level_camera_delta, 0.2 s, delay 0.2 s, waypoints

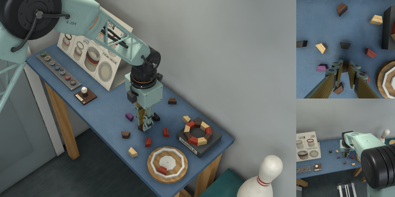R -12 1034 792, 1 100 0, 59 0 -80, 18. Base. Camera 1069, 0 75 66, 100 0 0

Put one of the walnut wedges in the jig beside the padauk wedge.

R500496500500500500497 B500500500
